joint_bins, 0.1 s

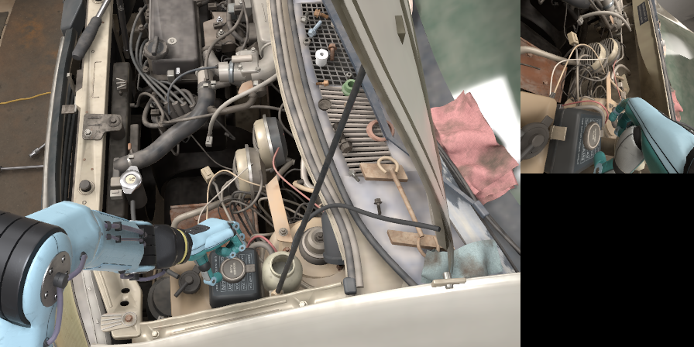R joints -70 35 -1 123 69 -37 -73, 546 403 820, 46 -29 -84, 57 82 2, 38, tips 15 11 114, 15 83 115, 6 44 74, -10 40 66, -21 39 60. Torso joints 549. Camera 578 -93 2007, 3 50 -87, 100 -7 -1

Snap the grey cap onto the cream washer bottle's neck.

128 128 128 128 128 128 128 101 128 128 128 128 128 128 128 128 128 128 128 128 128 128 128 128
